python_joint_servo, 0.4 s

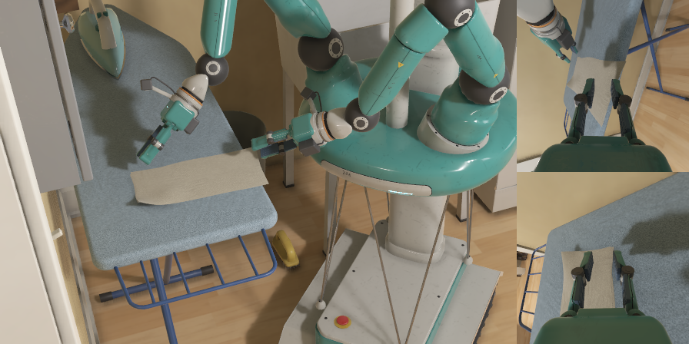R joints 17 12 130 -146 30 -10, 528 -401 921, 74 -34 -58, -63 -64 -43, 34. L joints -33 38 130 -43 -38 -62, 399 -185 914, 28 -87 -41, -52 22 -82, 28. Torso joints 459. Camera 1719 551 1996, -69 -39 -60, -45 89 -6
right.servo_j([0.293, 0.214, 2.268, -2.544, 0.530, -0.183])
right.gripper.move(0.034)
left.servo_j([-0.580, 0.669, 2.267, -0.744, -0.655, -1.078])
left.gripper.move(0.028)
torso.move(0.459)

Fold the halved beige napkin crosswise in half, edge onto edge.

right.servo_j([0.157, 0.151, 2.170, -1.922, 0.563, -0.784])
left.servo_j([-0.419, 0.566, 2.271, -1.041, -0.623, -0.904])
